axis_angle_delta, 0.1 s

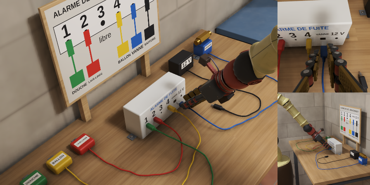R 539 -84 66, 67 0 -74, 0 -100 1, 15. Camera 24 617 803, 57 -54 -62, -74 -67 -9

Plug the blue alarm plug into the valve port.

position: 0.2 0.2 0.0; rotation: 0.50 -0.83 0.23 0.3; gripper: 0.0
